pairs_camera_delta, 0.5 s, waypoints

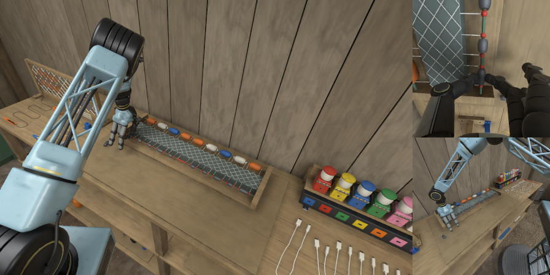R -414 -18 1211, -5 73 68, -50 57 -65, 10, tips 0 -17 174, 30 95 176, 0 16 177, -30 106 172. Base. Camera 878, 7 -76 -65

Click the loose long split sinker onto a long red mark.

position x=+0 y=-2 z=-3 rotation rx=-0.5 ry=-0.1 rz=+0.1 grip=-10 thumb thumb_x=+0 thumb_y=+32 thumb_z=-18 index index_x=+0 index_y=+0 index_z=+0 middle middle_x=+0 middle_y=-50 middle_z=-33 ring ring_x=+0 ring_y=+3 ring_z=-2 | base forward=+0 left=+0 turn_left=+0.0
